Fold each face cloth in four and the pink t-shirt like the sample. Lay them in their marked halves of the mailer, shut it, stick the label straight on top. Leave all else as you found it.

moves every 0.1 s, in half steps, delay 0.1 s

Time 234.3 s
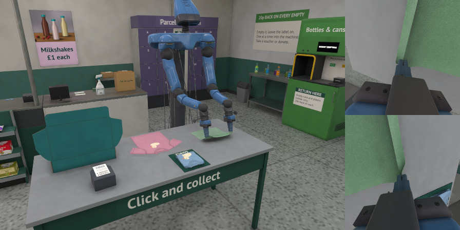C520 R566702656514595472541469414002e510630734 L619703682514595472458531585001e592630773

R509538473496498500500 L515536474495500497500
R508530479496498500500 L512528481
R504522487496500500500 L508520488496498498500
R501510494 L506510496
hold
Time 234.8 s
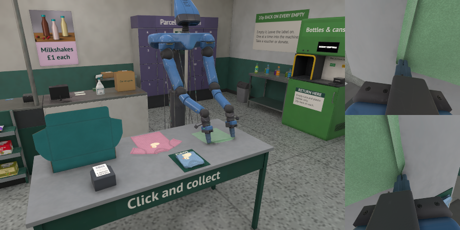C520 R569710650516594469541465416002e514626728 L622710676515594469459534584001e594625766

hold
L501504503
hold
hold
R496502503502500501512 L503498504503498499513
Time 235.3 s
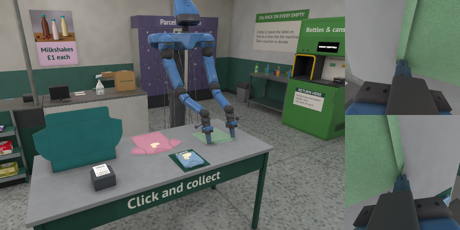C520 R569710650516594468541465416002e514626728 L622710676515594468459535584001e594625766

R496496500502500501526 L504492502503498499527
R497492496 L504488497
R501488494501500503536 L505486494500500500528
R502484492 L506484492
R502482492500498500521 L505482494
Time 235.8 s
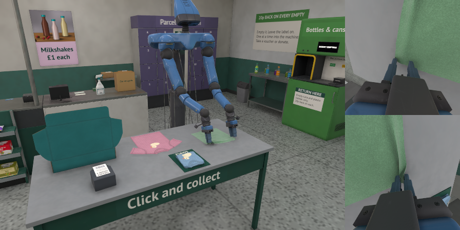C520 R568708649515594469541466416020e514626727 L623708675515594469459534585038e594625766

R500474496502498501500 L503476499504500502500
R495470506507500504500 L498468508507500504500
R487468522514502507500 L490466524513500506500
R479470539520500510500 L481470542518500509503
R471474555522500511500 L474476556522500511500
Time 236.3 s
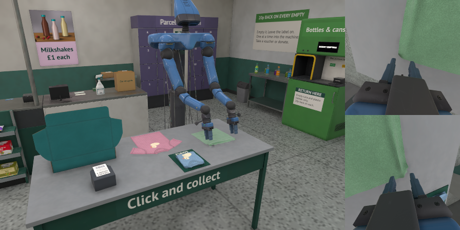C520 R567700651511597476542474413041e513627728 L622700678512597477458526587038e594626768

R465484565523500512500 L469484567523500512500
R467494566522500511500 L467494566522500511500
R470502561518500509500 L470502561518500509500
R476508548513500506500 L477508547513500506500
R485508530 L485508530507500504500
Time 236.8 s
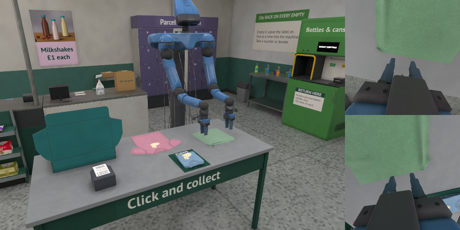C520 R558698667502600495544494410041e509631735 L614698695503600494456506590041e592631775

R492506516504500502500 L492506516
hold
hold
hold
R499512497504496502500 L484510496504496502500
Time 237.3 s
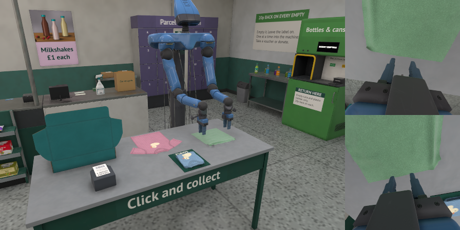C520 R557699670501600497544497410041e508632736 L613699698502600497456504590041e591632777

R498524495505494503500 L469522496507494504500
R498534495504496502500 L476534495505496503500
R498540499 L492540498
R500538500 L500538500
R500530500 L502532501
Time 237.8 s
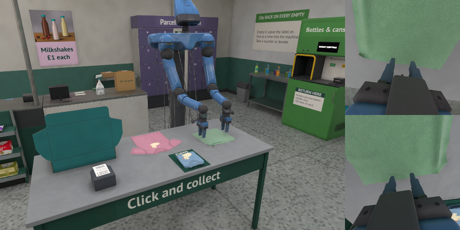C520 R556707670500600500547500412041e510630732 L609707697500600500453500589041e591630772

R500522500 L499522502
R499516502 L499514502
R499510502 L500510500
R500506500 L500508500
hold
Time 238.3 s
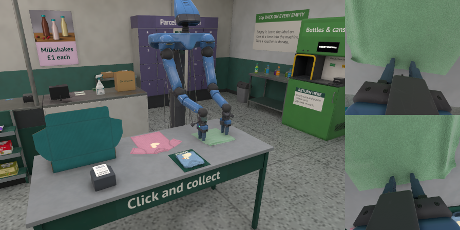C520 R556712670500600500547500412041e511629731 L609712697500600500453500589041e591629771

L500502500500500500497
hold
hold
hold
hold
